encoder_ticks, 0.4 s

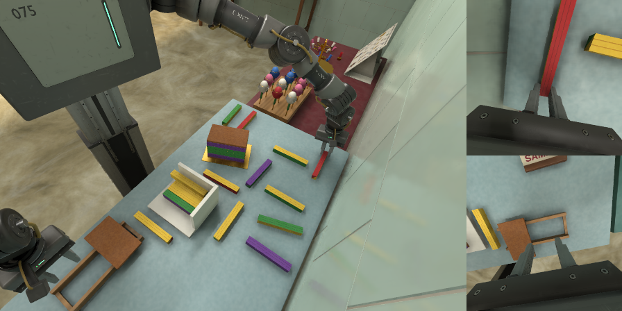R joints 95 43 -124 129 -63 -16 -22, 380 -290 156, 0 0 -100, 22 -98 0, 42. L joints 70 40 -126 30 -38 27 -154, 578 611 24, 14 4 -99, -96 -24 -14, 18. Torso joints 917. Base. Camera 708 -108 741, -41 45 -79, 69 72 5
3124,2535,640,3510,1331,1867,1800,42,2841,2502,615,2389,1617,2350,292,18,917,0,0,2048

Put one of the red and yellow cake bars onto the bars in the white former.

3124,2537,640,3512,1331,1866,1801,42,2922,2601,671,2636,1548,2195,335,15,917,0,0,2048
